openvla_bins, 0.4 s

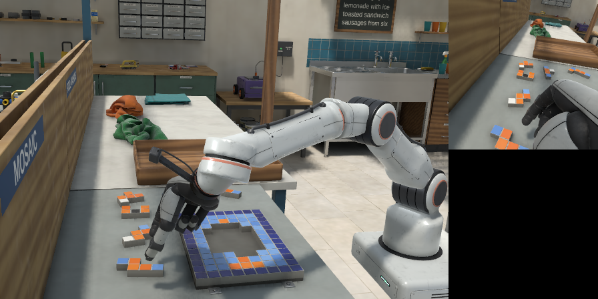R -147 188 1005, -49 85 22, -7 -29 96, 49, tips 21 18 177, 21 115 178, 9 62 106, -14 57 94, -30 56 85. Base. Camera 549, 4 -96 -27

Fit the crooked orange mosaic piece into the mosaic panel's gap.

116 137 139 128 128 128 91 128 128 128 128 128 128 128 128 128 128 128 128 128 128 128 128 128 128
